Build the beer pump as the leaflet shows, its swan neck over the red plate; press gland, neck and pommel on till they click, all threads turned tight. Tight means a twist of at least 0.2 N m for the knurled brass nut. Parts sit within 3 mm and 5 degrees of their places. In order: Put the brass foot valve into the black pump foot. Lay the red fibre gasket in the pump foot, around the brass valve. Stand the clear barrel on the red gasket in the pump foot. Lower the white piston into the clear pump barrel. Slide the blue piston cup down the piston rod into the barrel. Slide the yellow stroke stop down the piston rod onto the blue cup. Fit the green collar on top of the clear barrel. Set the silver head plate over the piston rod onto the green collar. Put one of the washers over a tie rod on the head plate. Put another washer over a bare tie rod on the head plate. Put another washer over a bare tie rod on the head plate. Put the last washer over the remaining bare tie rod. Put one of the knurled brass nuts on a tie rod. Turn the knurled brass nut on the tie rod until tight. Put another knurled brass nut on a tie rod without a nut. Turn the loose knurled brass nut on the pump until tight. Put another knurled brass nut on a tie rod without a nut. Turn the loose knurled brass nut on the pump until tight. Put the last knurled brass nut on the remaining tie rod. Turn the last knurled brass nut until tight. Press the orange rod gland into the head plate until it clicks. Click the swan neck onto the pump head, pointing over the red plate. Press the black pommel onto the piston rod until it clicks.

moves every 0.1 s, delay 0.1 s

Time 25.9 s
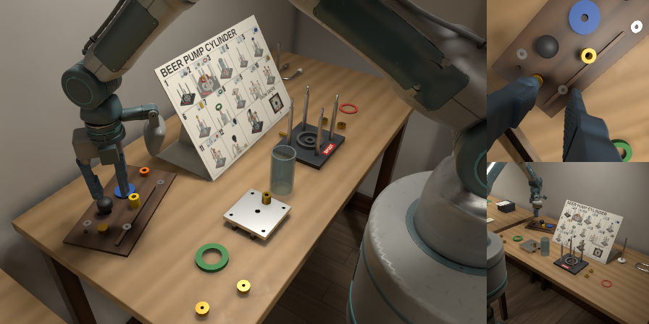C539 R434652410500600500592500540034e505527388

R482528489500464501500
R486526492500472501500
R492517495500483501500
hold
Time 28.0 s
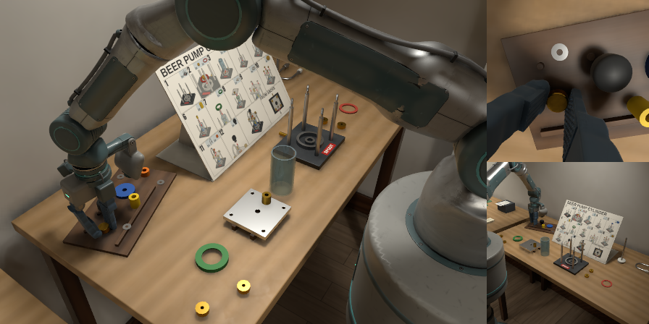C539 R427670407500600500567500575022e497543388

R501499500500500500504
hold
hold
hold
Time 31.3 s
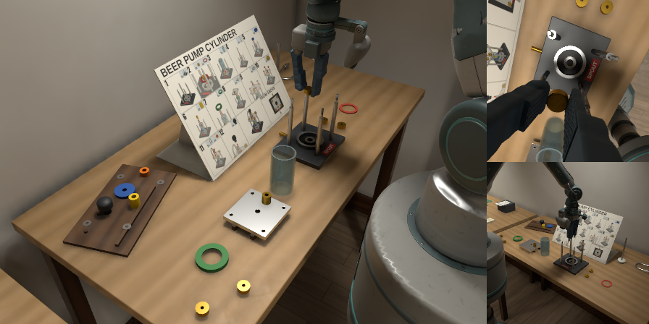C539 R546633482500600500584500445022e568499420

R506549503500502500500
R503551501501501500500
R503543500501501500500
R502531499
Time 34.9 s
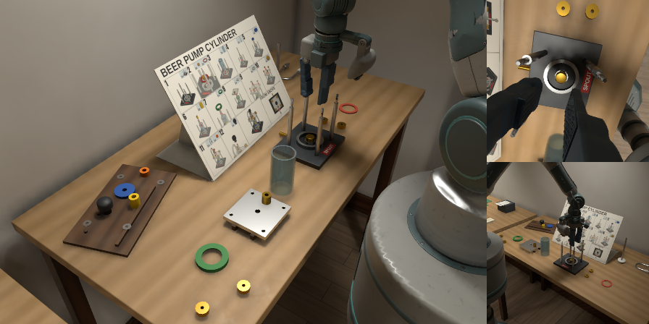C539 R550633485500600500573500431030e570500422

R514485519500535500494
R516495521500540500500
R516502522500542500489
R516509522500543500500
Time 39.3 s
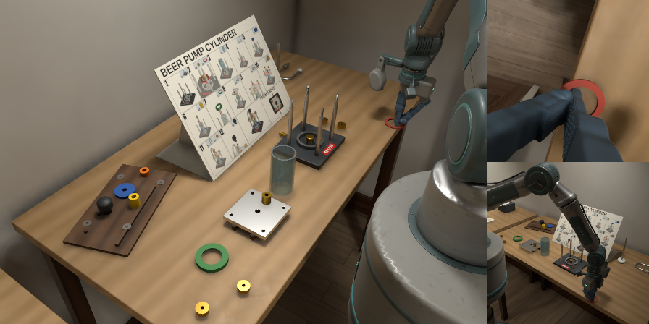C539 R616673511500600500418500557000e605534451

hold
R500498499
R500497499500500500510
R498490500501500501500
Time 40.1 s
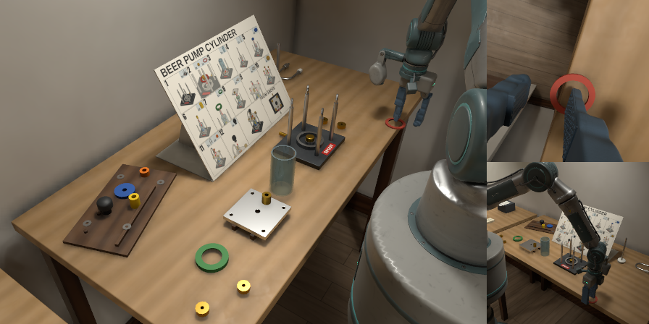C539 R612668514495600504418494557050e604531450

R483495511506500508500
R490496506
hold
hold
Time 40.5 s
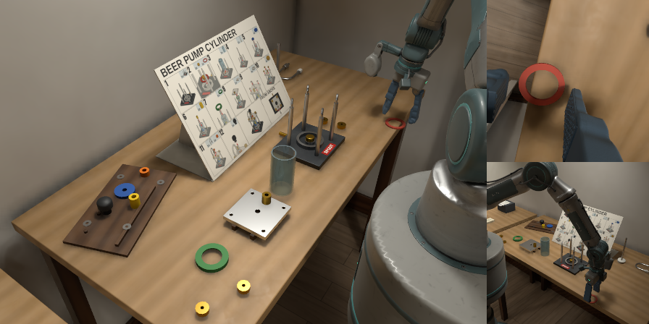C539 R606666518487599510419483556064e604531450

hold
hold
R500499498
hold
R500499498
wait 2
R501505497500500501500
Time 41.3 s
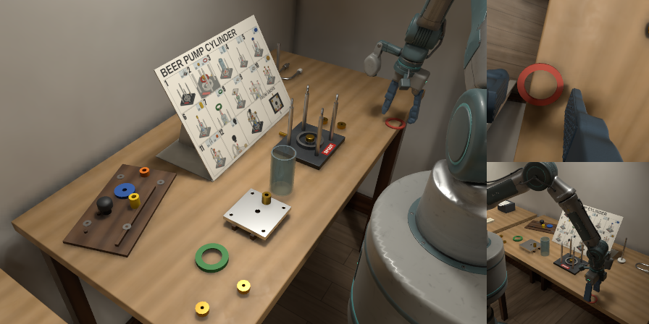C539 R606666518486599510419483556064e604531450

R502512497
R502516498
R500514499
R499508498
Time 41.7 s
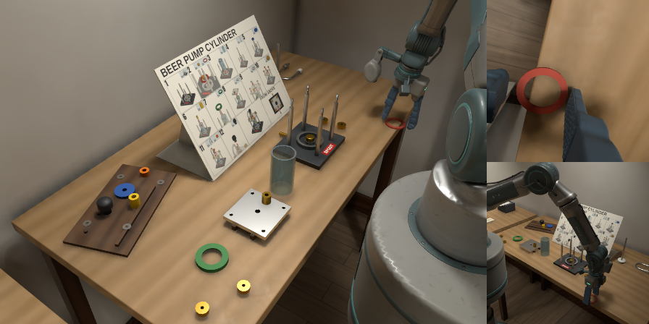C539 R607673517485598509419483556064e605535452

hold
R500498499500500500488
hold
hold
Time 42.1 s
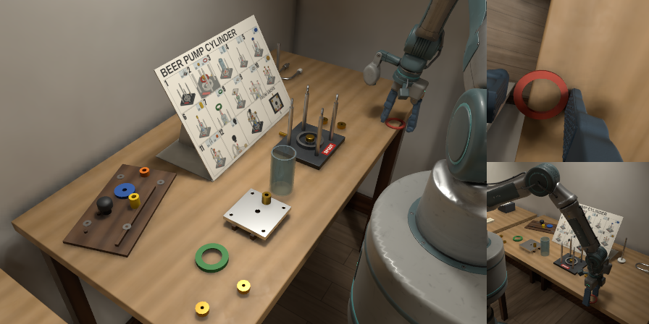C539 R607673517485598509419483556064e605535452

hold
hold
hold
R500499499500500500494
hold
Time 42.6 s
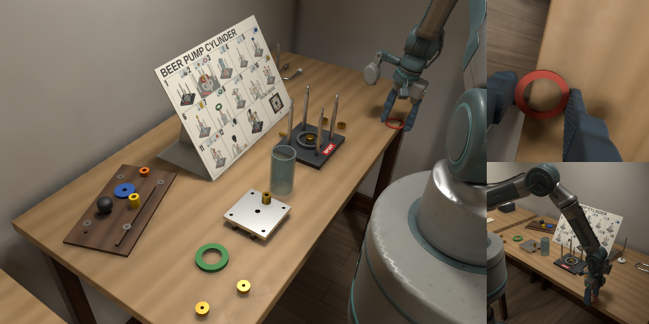C539 R607673517485598509419483556056e605536452

hold
R497487499
R491474499
R478464500501501500500
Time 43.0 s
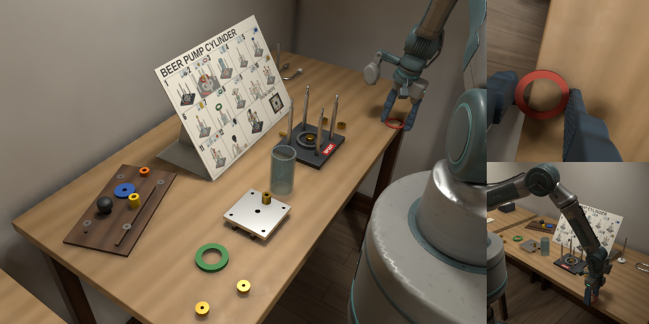C539 R606670517485598509419483556056e604532450

R465463500500502500500
R457463499500502500500
R454464496500502500500
R454464493
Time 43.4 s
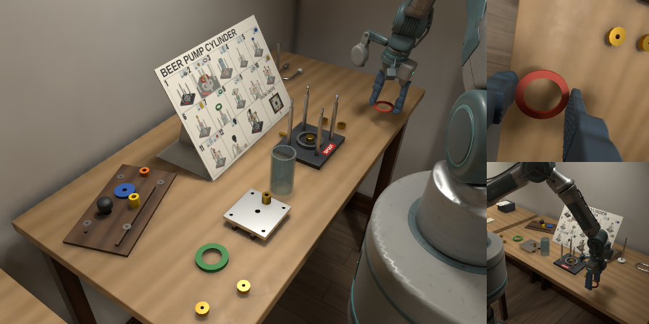C539 R591655517486599510420483558056e593521444

R455464490500502500500
R456464488
R457464484499502501500
R458464480499502501500
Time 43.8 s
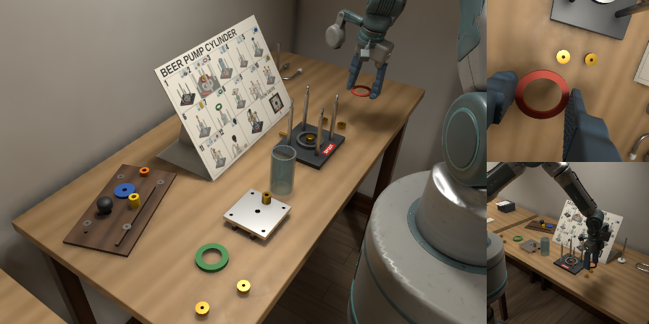C539 R572641513487599511422483560056e583510436

R459466477500502501500
R458472473500502500500
R459480469500502500500
R462494467
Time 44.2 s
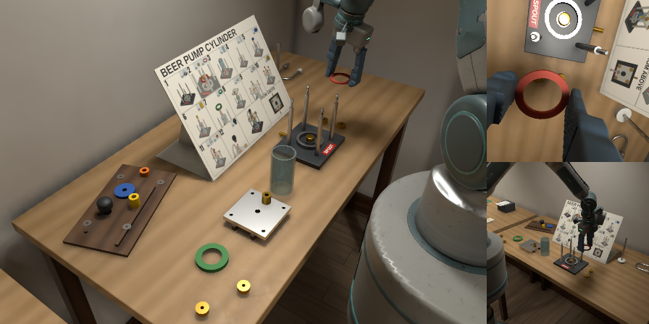C539 R554628503487599512424483563056e575501424

R467508468499502501500
R477526474
R486541482
R492551489
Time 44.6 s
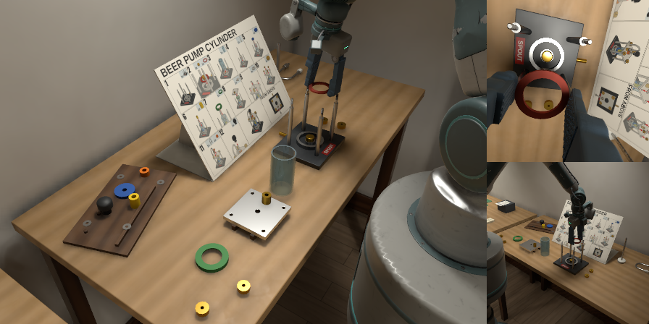C539 R542635492487599511426483565056e569502424

R495551493
R497543495501500500500
R499531496
R500515497
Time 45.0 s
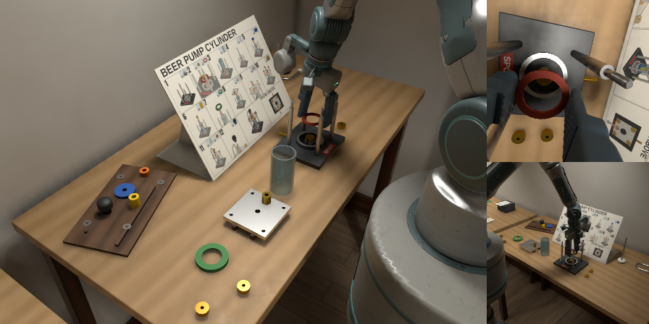C539 R540655490487599511426483565056e564512434

R500504498
hold
hold
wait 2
R500498499
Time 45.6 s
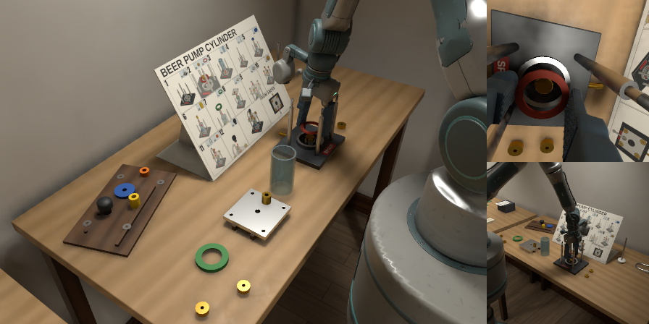C539 R540658489487598511426483565056e564513435

R500498500
hold
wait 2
R500505498500501500500
R500511498500501501500
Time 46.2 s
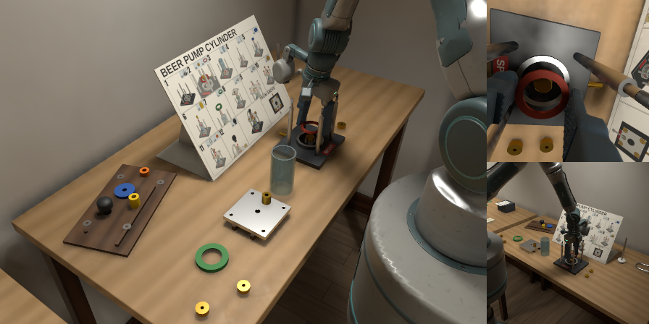C539 R540658490487599511426483565056e564514435

R500513498
R501511499
R501508498
R500505498500500500510
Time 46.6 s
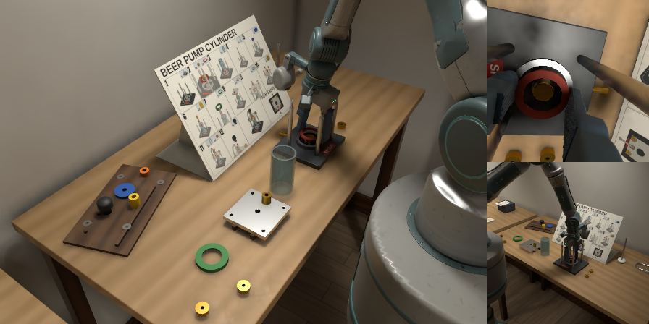C539 R540663490486598511426482565056e564516438

R500502498500500500505
R500499499
hold
hold
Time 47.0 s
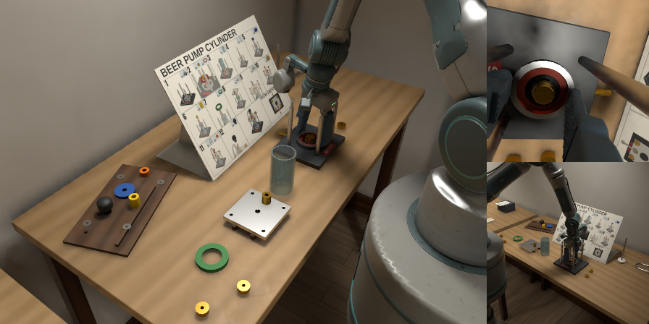C539 R540664489486598511426482565061e563518438

R500499499
hold
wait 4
R500488498
R499475497
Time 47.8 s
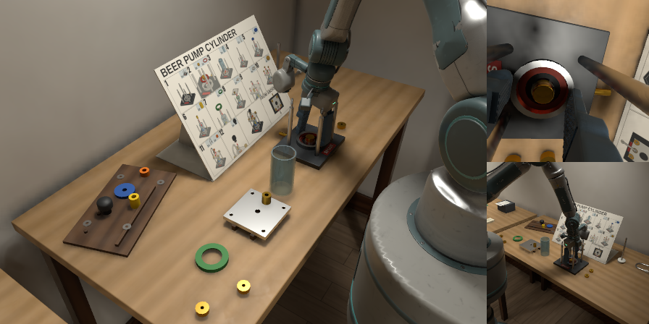C539 R540664490486598511426482565061e564517438

R498461495
R498453494500500499500
R498448494
R498448494499500499500
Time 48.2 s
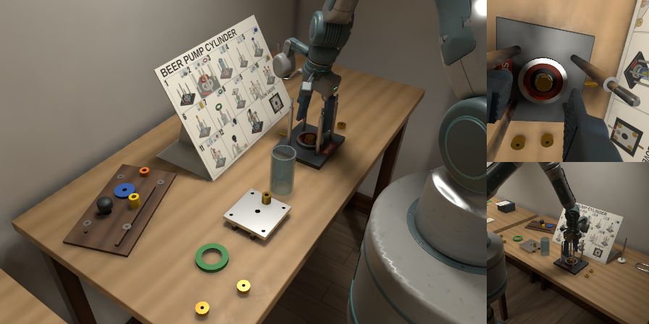C539 R539648488487598512426482565061e566505427

R497453492
R494460489499500499500
R489474479498500498500
R484487469497500497503
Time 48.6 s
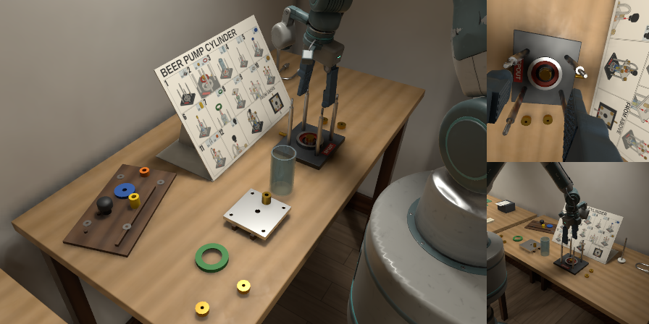C539 R537630484488599511426484565061e567496415

R479499460497500497500
R477507455496500496506
R477514455496500496500
R477519457496500496500
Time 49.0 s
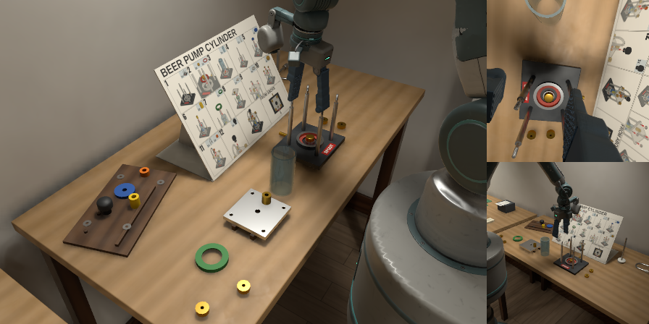C539 R529630468494600506426491566067e561494409

R478522458497500497500
R480521460497500497500
R484516467497500498500
R488511476498500499500
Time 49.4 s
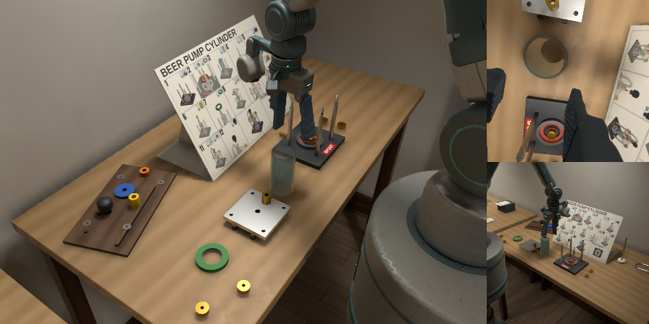C539 R520640451499600502425498566067e552497408

R494505487
R499501495499500500500
hold
hold
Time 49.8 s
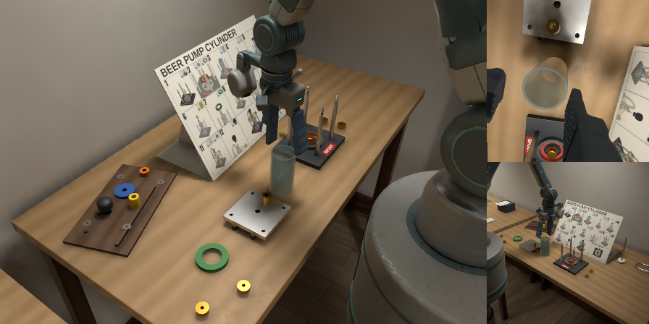C539 R517642447500600500425500567067e550497407

hold
hold
R500510499
R500520500
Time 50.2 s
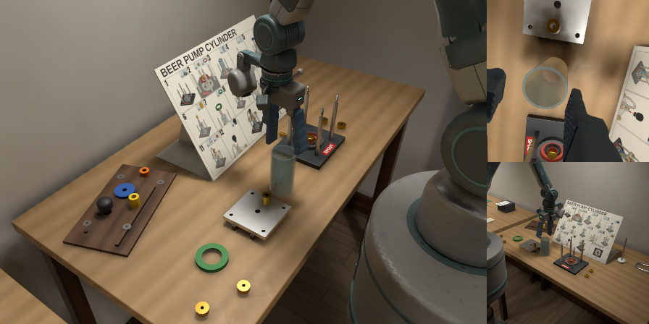C539 R517642447500600500425500567067e550498408

R500524500
R501521500
R501512499
R501503499
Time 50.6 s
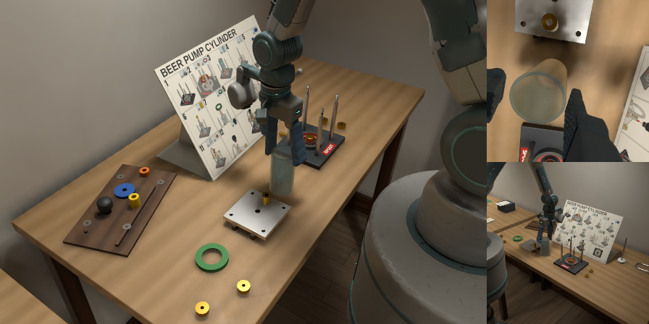C539 R517652447500600500425500567067e546503413

hold
R501499499500500500484
hold
R500499499
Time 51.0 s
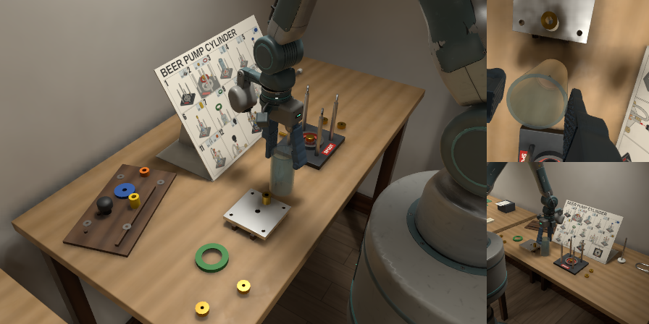C539 R518652447500600500425500567067e546503414

hold
hold
hold
hold
R501499499500500500490
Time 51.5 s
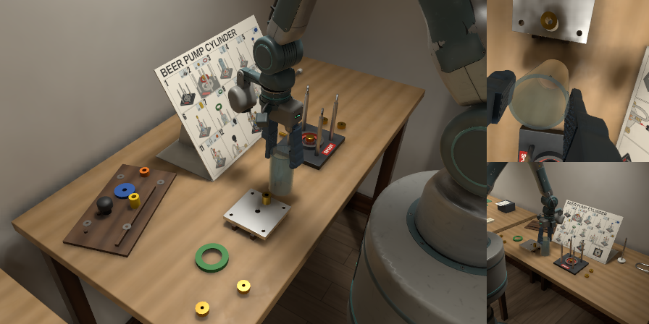C539 R517652447500600500425500567058e546503413

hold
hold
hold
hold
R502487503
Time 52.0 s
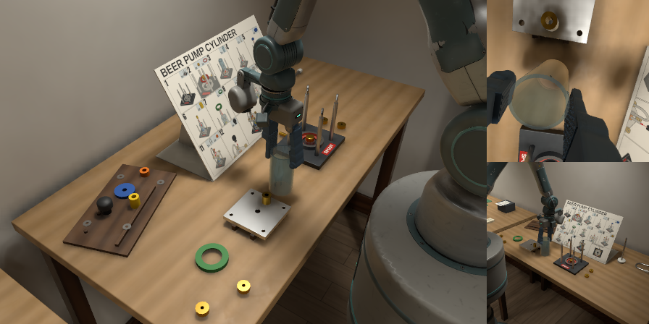C539 R518652447500600500425500567058e546503414

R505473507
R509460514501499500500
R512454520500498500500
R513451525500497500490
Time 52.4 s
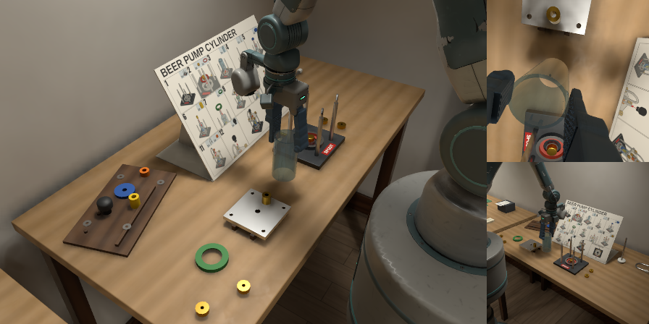C539 R521638453500600500424499566059e554496408

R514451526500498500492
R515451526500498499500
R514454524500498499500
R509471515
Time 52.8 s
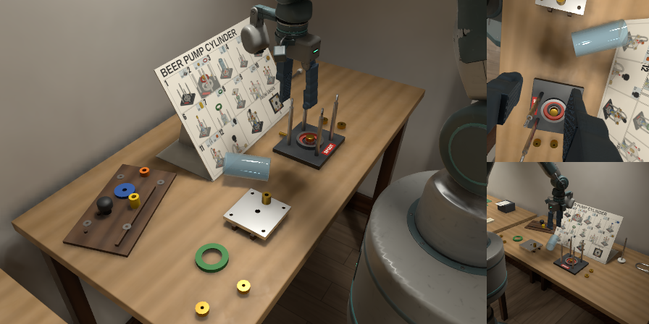C539 R526620462500600500423500563051e562491404

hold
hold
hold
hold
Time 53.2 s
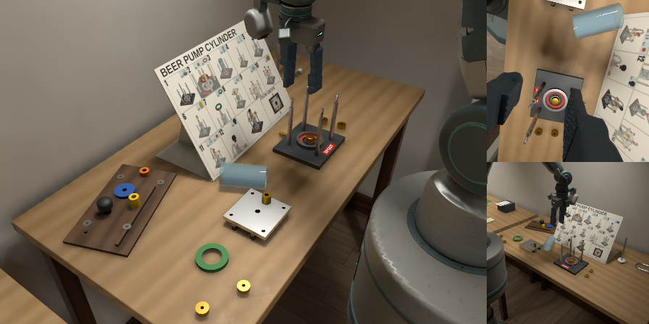C539 R527616465500600500422500563051e564490402

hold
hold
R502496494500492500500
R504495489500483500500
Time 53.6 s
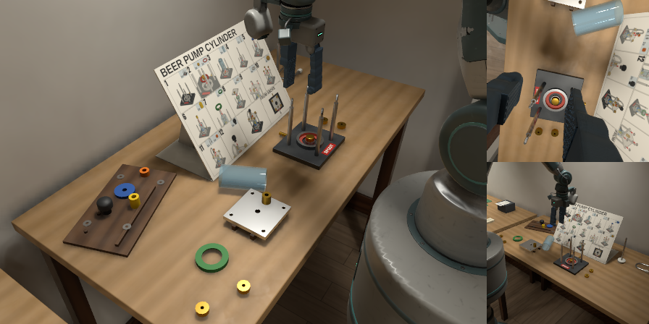C539 R527616465500600500420500560051e564490402

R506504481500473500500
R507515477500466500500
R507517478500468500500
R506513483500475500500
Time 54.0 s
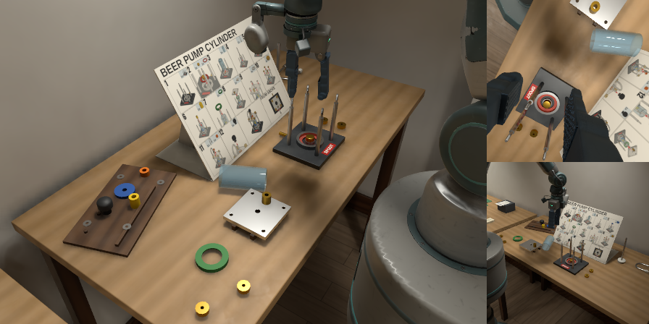C539 R530620457500600500402500521051e565488399

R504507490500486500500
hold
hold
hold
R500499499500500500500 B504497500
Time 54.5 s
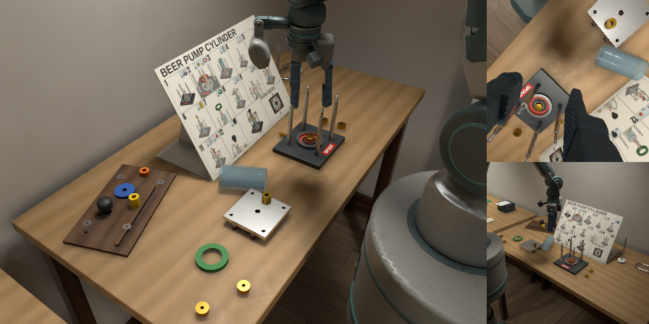C539 R531622455500600500400500508051e565488399

B513489500
B525480500
B532475500
B530476500
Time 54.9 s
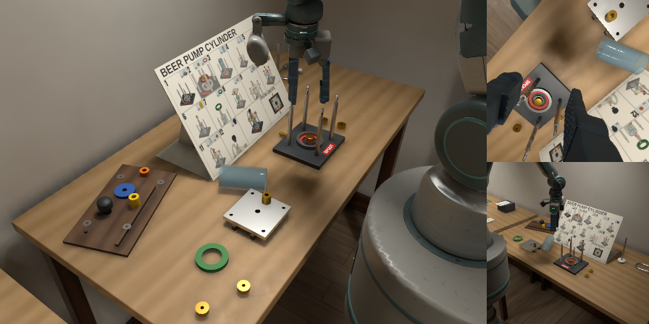C539 R529622463500600501400500508051e563489410

B520484500
hold
hold
hold
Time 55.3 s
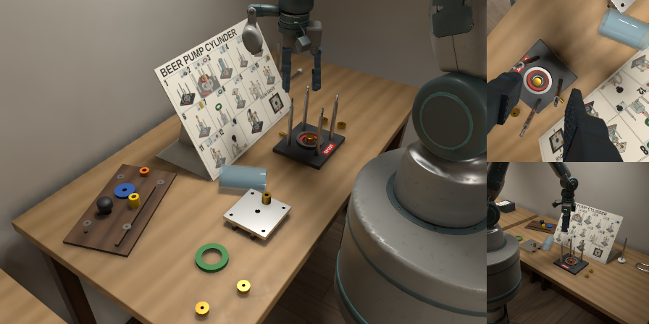C539 R528622472500600500400500508051e562488416

hold
hold
hold
hold
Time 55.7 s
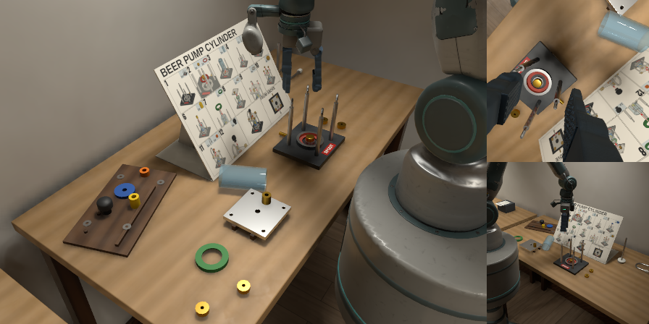C539 R528622472500600500400500508051e562488416

R502496509500492500500
R503493523500484500500
R504491537500475500500
R505489545500469500500
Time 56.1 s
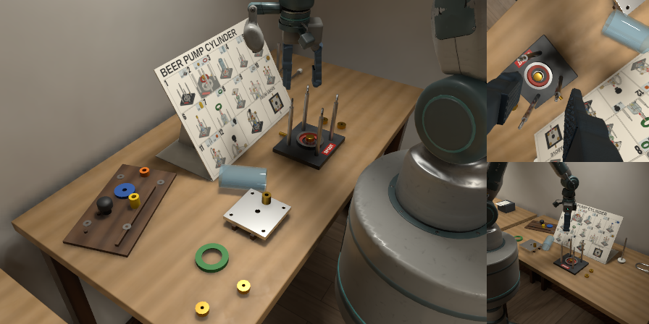C539 R528620478500600500400500493051e562490420

R506489550500466500500
R507491551500464500500
R506493551501463500500
R506494551501463500500
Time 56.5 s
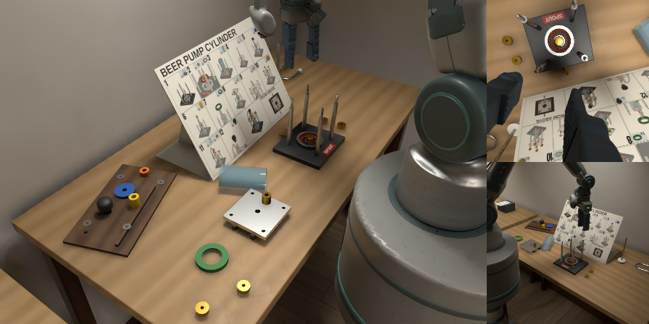C539 R531617500500600499416500445051e562496432

R506496552501463500500
R506498552501463500500
R506501552501464500500
R506502551501464500500
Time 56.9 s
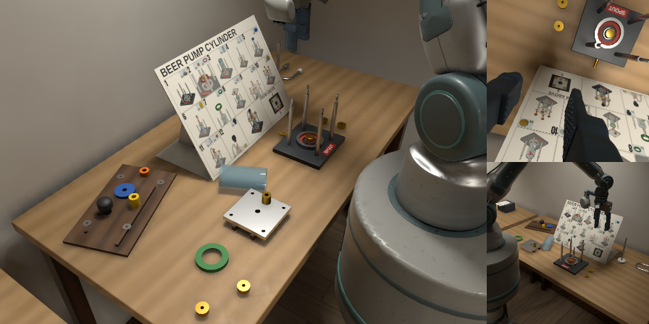C539 R533616522500600500456500410051e562507446

R506504551501463500500
R506506551501463500500
R505508550501465500500
R505508547501467500500
